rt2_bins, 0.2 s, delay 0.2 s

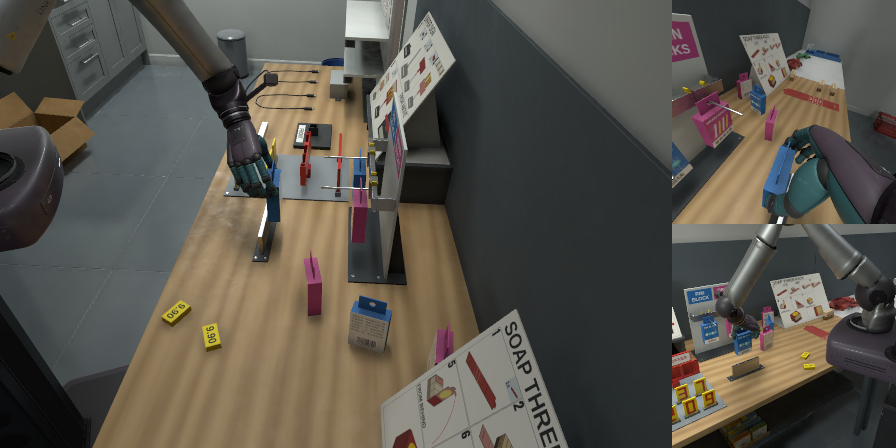R 541 60 175, 43 -14 -89, -31 -95 0, 65, tips 15 8 124, 21 87 126, 4 87 125, -12 81 121, -28 82 109. Camera 382 -717 702, 29 72 -63, 94 -34 4

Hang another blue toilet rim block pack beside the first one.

0 154 134 127 128 127 126 122 128 128 128 128 128 128 128 128 128 128 128 128 128 128 128
